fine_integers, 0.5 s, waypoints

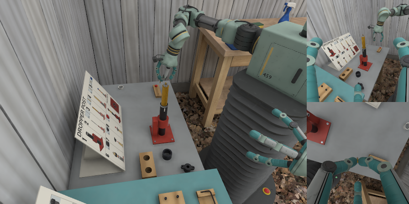R 343 -432 214, 25 -14 -96, -55 -84 -2, 39, tips 0 -10 146, 8 5 146, -55 32 147. L 437 130 386, 13 -99 -7, -91 -15 39, 142, tips 0 82 147, 71 -41 147, -71 -41 147. Base. Camera 885 240 799, -45 -61 -66, -82 57 3
34341,-43238,21442,29205,-8706,4272,3939,0,-1010,14568,815,463,14612,-5497,3203,14673,43744,12989,38553,15094,-8596,9756,14210,0,8201,14657,7109,-4103,14653,-7108,-4104,14653,0,0,0

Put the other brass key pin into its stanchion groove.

41561,-31833,34821,30008,2179,4570,3572,0,-780,14536,578,204,14458,-5424,3150,14732,43763,13014,38534,15087,-8587,9755,14210,0,8202,14656,7111,-4104,14652,-7110,-4105,14652,-2,-2,-1
